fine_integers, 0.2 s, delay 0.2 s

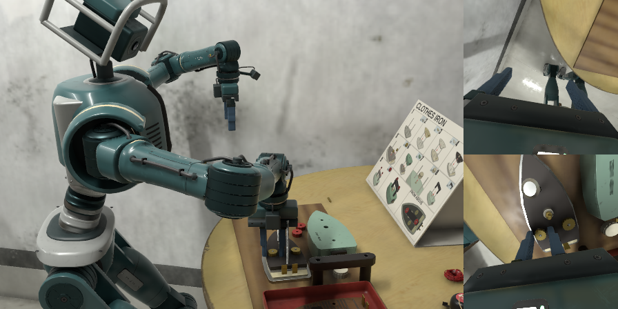R 387 -174 830, 0 0 -100, 99 -17 0, 28. L 341 297 1009, 0 1 -100, 0 -100 -1, 110. Base. Camera 203 -1235 1467, 9 93 -35, 99 -10 -4
38725,-17402,82970,-24010,-20260,-16,2831,34052,29698,100856,-31355,16,39,11000,0,0,0

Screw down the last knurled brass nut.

38711,-17439,82967,-14183,-28022,-25,2831,34041,29700,100828,-31356,14,40,11000,-23,6,-1
